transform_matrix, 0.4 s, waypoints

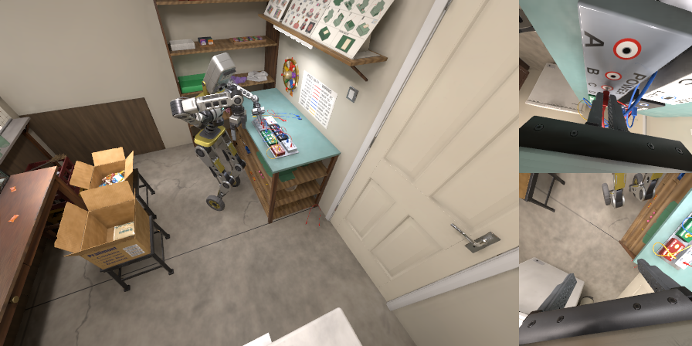R 370 -283 1192, 0 0 -100, 0 100 0, 110. L 260 329 871, 52 -52 -68, 71 70 0, 10. Base. Camera 834 -1120 1882, -25 63 -73, 92 39 2
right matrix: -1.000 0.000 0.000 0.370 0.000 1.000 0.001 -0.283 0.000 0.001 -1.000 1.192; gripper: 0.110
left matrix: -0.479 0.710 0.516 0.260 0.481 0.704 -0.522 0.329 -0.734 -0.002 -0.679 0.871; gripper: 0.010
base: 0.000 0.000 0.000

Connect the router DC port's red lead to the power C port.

right matrix: -1.000 0.000 0.000 0.370 0.000 1.000 0.000 -0.283 0.000 0.000 -1.000 1.192
left matrix: -0.481 0.710 0.514 0.260 0.482 0.704 -0.521 0.329 -0.732 -0.003 -0.681 0.857; gripper: 0.000
